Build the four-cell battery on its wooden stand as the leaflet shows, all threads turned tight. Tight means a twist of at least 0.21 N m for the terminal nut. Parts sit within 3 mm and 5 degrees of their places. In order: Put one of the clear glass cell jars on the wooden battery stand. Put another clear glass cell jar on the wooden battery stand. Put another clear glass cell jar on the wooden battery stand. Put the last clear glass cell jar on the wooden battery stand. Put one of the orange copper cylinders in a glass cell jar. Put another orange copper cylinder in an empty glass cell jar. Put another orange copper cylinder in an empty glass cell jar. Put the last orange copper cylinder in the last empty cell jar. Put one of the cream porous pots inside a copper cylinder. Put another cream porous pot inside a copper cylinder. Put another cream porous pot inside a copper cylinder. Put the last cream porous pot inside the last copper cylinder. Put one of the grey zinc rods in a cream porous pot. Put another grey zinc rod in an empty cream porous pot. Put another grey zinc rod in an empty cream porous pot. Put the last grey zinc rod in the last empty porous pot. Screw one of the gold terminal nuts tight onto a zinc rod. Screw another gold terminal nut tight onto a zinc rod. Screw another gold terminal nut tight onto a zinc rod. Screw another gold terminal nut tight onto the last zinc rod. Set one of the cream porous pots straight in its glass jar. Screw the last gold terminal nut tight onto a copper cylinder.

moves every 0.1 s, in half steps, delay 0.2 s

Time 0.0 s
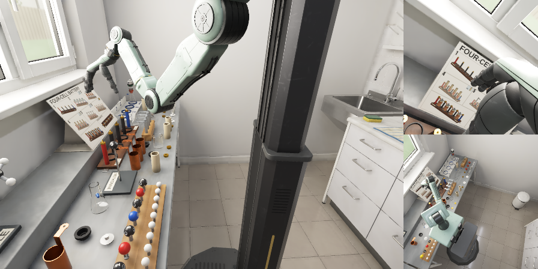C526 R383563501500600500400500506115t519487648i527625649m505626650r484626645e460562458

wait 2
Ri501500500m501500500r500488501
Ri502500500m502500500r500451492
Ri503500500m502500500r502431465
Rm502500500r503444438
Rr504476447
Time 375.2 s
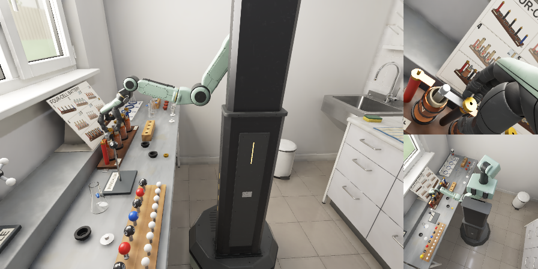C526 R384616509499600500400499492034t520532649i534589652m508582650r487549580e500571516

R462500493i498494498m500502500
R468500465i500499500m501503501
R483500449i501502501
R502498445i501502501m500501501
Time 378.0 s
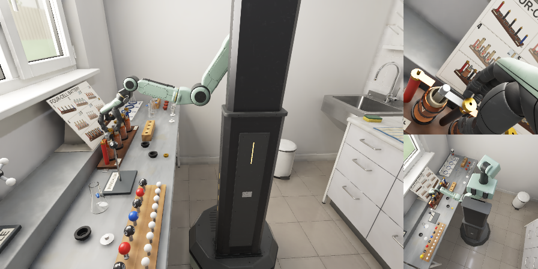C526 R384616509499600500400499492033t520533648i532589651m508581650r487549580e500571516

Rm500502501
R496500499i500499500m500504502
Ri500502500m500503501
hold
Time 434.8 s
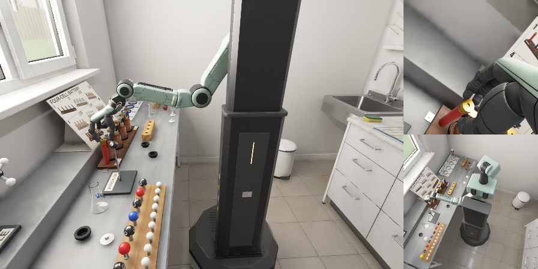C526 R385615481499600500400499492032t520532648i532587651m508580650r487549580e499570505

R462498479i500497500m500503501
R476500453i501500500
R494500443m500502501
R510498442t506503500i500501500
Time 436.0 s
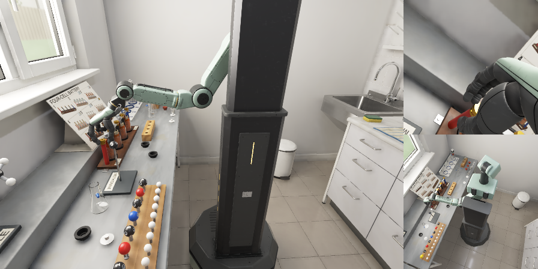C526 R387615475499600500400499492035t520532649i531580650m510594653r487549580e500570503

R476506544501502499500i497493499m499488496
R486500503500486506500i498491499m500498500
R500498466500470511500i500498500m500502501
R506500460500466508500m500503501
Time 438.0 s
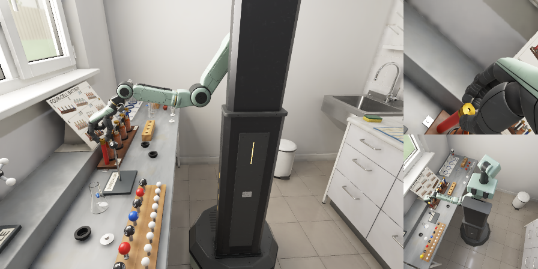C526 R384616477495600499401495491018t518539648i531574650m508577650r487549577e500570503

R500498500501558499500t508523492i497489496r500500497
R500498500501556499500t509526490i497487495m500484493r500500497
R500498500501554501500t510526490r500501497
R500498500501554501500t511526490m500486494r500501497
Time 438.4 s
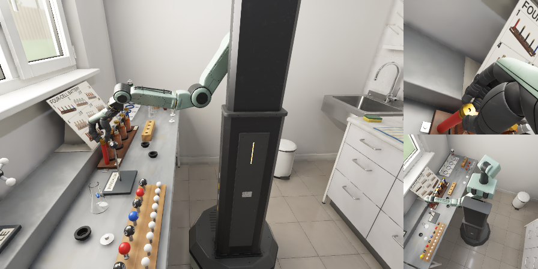C526 R384616476495600501406495532017t514539648i531574650m507576649r487549573e498568497

R501498499500556500500t512526490r500501497
R500498500501554499500
R499498496500550500500t514526491i496485495r500501498
R497498494500546500500
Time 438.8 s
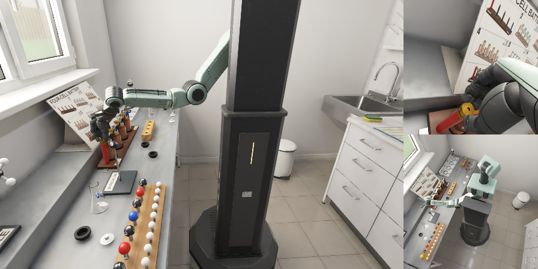C526 R384616477496600504426495567016t514539647i532575650m508574649r487550570e491561490

R497498494500538500500t515527490i496484494m500490496r500501498
R499498499499522499500
R499498499499508499500
hold
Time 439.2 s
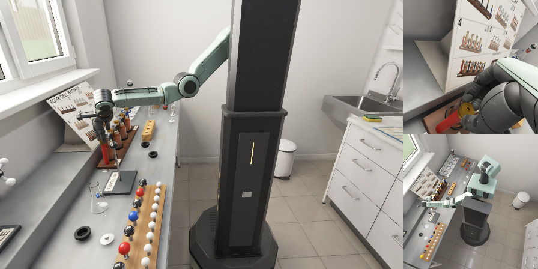C526 R384616477497600505447495585017t516539648i531576650m508574649r487551567e484552485

hold
Rt511522493i498486496m499492497
Rt504509498i499495499m500497499
Rt500499500i500501500m501500500
Rm500501500
Rt501500500
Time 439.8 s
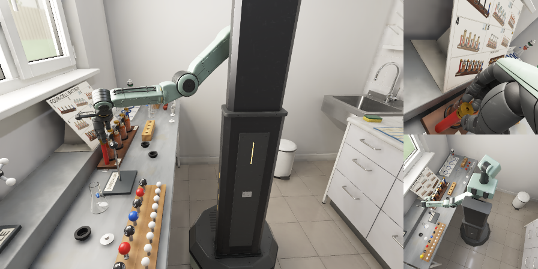C526 R384616477497600505448494585019t515538648i531577650m509574649r487551567e483551484

Rt501500500i500501500m500501500
R499500496t501498500i500503500m500502500
Rt501496499i500504499m500504499
Ri500503500
Rt500498500i499500500
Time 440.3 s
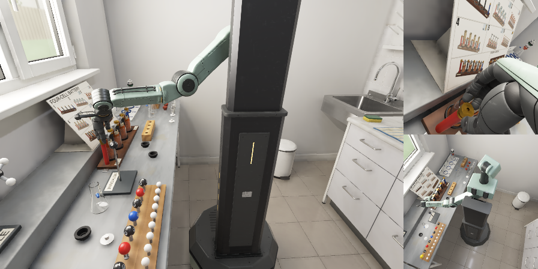C526 R383616476497600505448495585024t516535648i531580650m508577649r487551567e483551484

Ri500499500
Rt500501500m500499500
hold
hold
R501500501500478500500
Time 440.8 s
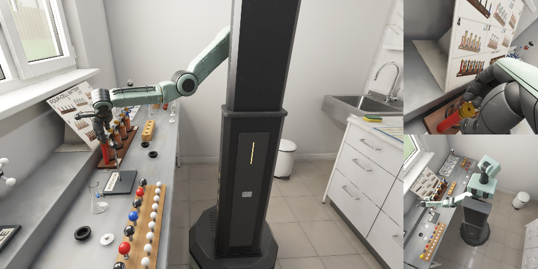C526 R383616476497600504447495585028t516533647i531581650m508579649r487551567e483551484

R503502503500456500500
R504502504500444500500
R503500503500436500500
R503500503500434500500t500499500r500500501
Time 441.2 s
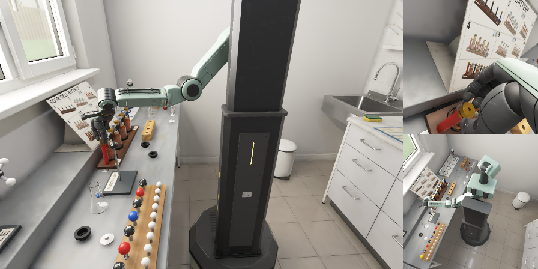C526 R383616476497600504426495567027t516533647i531580650m508579649r487551567e491560490

R501500501499436501500t501499501m500500501r500499504
R500500503499440501500t502499501m500501501r500498506
R500502503499442501500
R499500501499442501500r500499503
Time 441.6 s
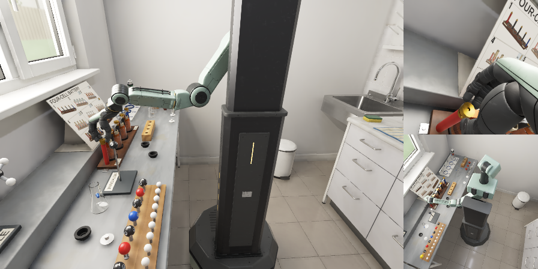C526 R384616477495600502403495525029t517532648i531580650m508579649r487550571e499569498

R500500503500444500500t501499500m500501500r500499504
R500500503499446499500t502500500m500499500r500499506
R500502500497454500500t502504500i500496500m500496500
R500500500497466500500
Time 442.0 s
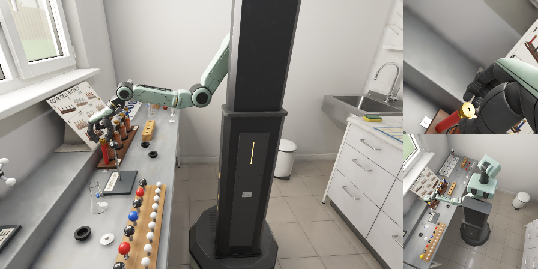C526 R384616477495600500402495482029t519532648i531580650m508580649r487548577e499570504

R500500500499482499500i500496500m500496500
Rt500503500i500496500m500501500
R503500500500514500500t500498500i500496500
R503500500500532500500t500502499i500499499m500498499
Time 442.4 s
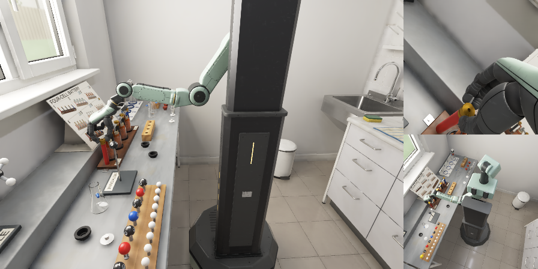C526 R383616477495600499406495466022t520535648i531576650m508577650r487548579e498569506

R501500499500542500500t501513497i499494498m500492498r500501498
R501500499500546500500t502523493i498489496m499487495r500500496
R500500500500550500500t503527491i498487496m499484494
R500500500501550501500t503520494i498490497m499487495r500500497
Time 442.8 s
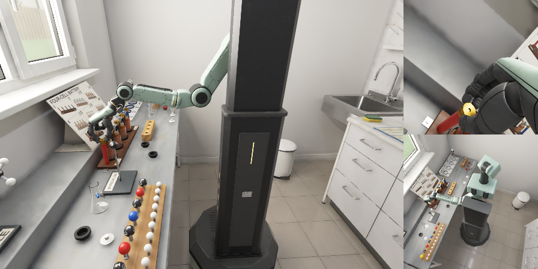C526 R384616477495600499400495494018t519538648i531574649m508577650r487549577e500570503

R500498500503550500500t504518494i498492497r500500497
R500498500501552499500t506521493i497490497m500487495r500500497
R500500500500552500500t508524491i497489496m500485494r500501497
R500498500500550500500t509525491i497488496r500501497
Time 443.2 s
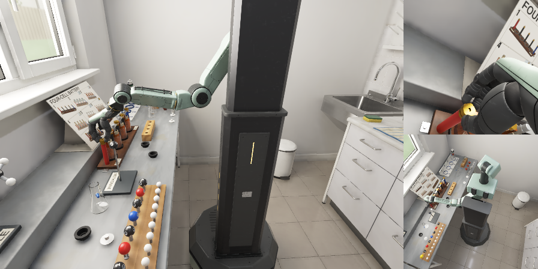C526 R383617476495600502406495532017t515539647i531574649m508577650r487548573e498568497

R501498499500544500500t511526491r500501497
R500498497500536500500i497486495r500501497
R499498496500522500500
Rt513526491i497485495m499489495r500501498
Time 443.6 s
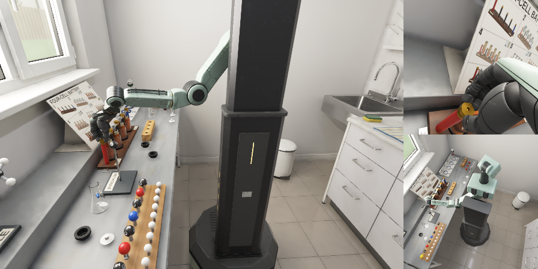C526 R384617477496600503421495562016t514539647i531575650m508573649r487550569e493563491

hold
R499498496500500500500
Rt512521493i497487496m500492497r500501500
R497498494t505508498i499495499m500498499
Rt500499500i500500499m500501500r500499500
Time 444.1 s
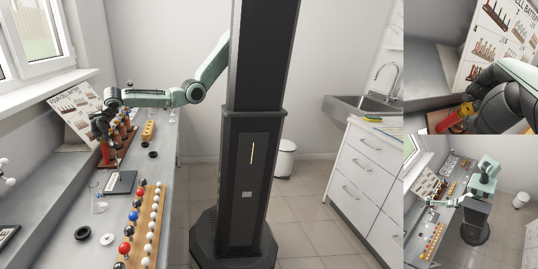C526 R384617477496600504424494564016t514539647i531576650m508572649r487551567e492562491

Ri500500499m500501500r500499500
Rt500499500i500501500m500501500
hold
Rt501498500i500502500m500502500
Rt501496500i500503500m500503500
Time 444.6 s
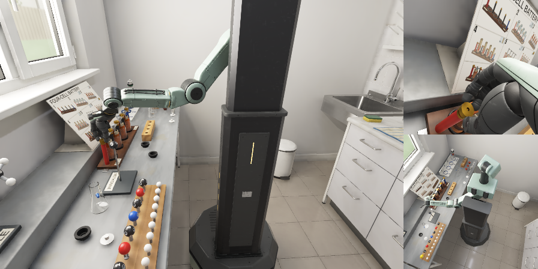C526 R383616477496600504424494565020t512537647i532578650m507575649r487551567e492561490

Rm500503499
Rt500498500i500501500
hold
Rt500501500m500499500
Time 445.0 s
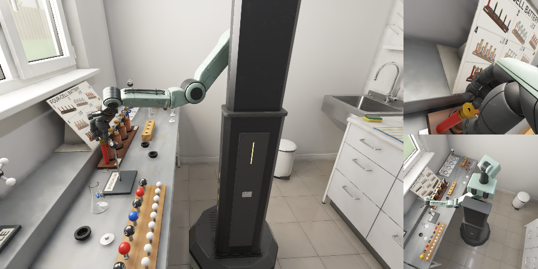C526 R383616476496600504424495564027t513533647i532580650m507579649r487551567e492561490

Rt502500500m500500501r500499503
Rt503499501i499500500r500499506
Rr500499505
R500500500500498500500t503499501m501501500r500499505
R501500501500478500500t503499500r500499505
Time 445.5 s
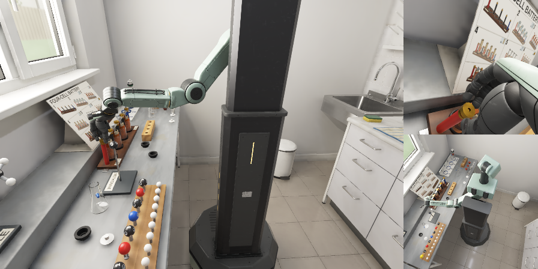C526 R383616476496600503424495564028t516532648i531580650m508579649r487549572e492561490

R501500501500454500500r500499505
R503500503500442500500m500501500r500500504
R503500503500438500500t501500500
R501500501500438500500
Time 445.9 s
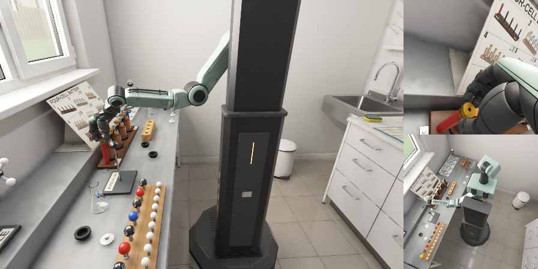C526 R383616477496600503408495540030t519532648i531580650m508580649r487548578e497567495

R500500500500440500500
R500500500497442500500
R500500503497444500500
R500500503499452501500t500503500i500496500m500496500
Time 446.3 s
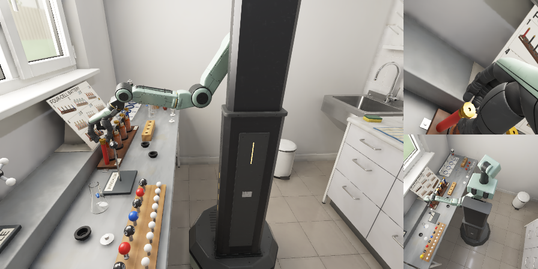C526 R384617476495600501400495495030t519532648i531580650m508581649r487548579e500570502

R500500500499462501500t500504500
R500500500499478499500i500496500m500496500
Rt500503500i500496500m500501500
R500500500499512499500t500503500i500495500
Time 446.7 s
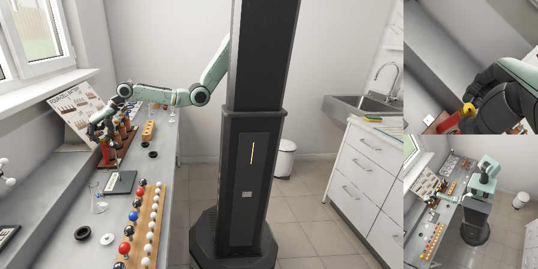C526 R384617477495600499406495467023t519535648i531577650m508578650r487548579e498569506

R503500500500530500500t500501500i500499500m500498500
R501498499500540500500t502512497i499495498m499492498r500500498
R501500499500546500500t503523492i498489495m499487495r500500496
R500500500501548501500t503527490i498486495m499485494
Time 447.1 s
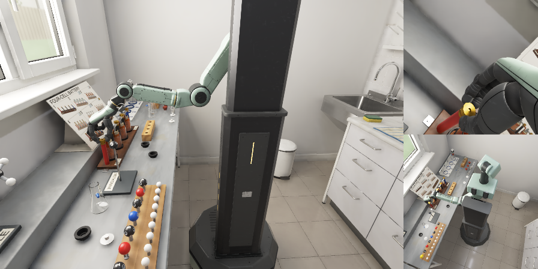C526 R384616476495600499401495485020t519537648i531575650m508578650r487548579e499570504

R500498500501550501500m500485494r500500496
R500498500500550500500m500484494r500500497
R499498501500552500500t507525491m499483493r500500497
R499498501501552499500r500501497
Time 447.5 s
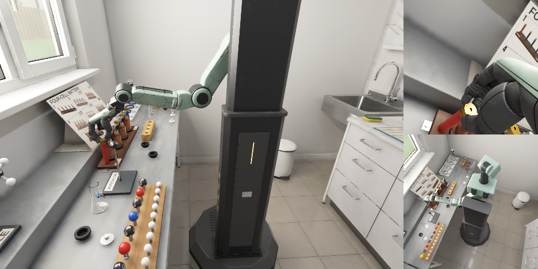C526 R384617476495600501403495522016t515540647i532571649m508578650r487549574e499569499

R500498503501550499500
R501498501500546500500t512526491r500501497
R500498500501540501500
R500498500503524500500t513526491i496487496m500486494r500501498
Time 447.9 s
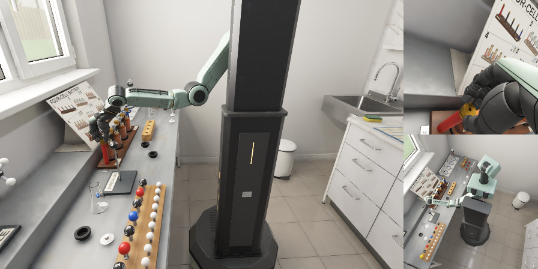C526 R383617476496600502417495556016t513539647i532572649m507576650r487550570e494564492

R501498501501510499500
R503498503i496489496m500484493r500502499
hold
Rt507523492i497490496m500486494
